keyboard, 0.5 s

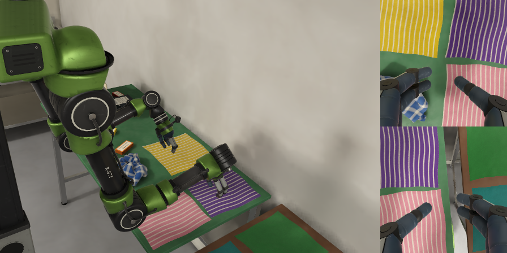R 171 873 995, 23 96 17, 59 0 -81, 39, tips 0 -27 144, 12 28 146, -12 28 146. L -14 873 1245, 23 96 17, 60 0 -80, 35, tips 0 26 144, 12 -27 146, -12 -27 146. Base. Camera 1071, 4 52 85, 100 -9 0

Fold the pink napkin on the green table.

R> a17 f86 w24 k6 j7 thumb 0 -10 4 index 0 6 2 middle 0 6 2 L> d20 f86 s28 k5 j8 z4 thumb 0 6 2 index 0 -3 1 middle 0 -3 1
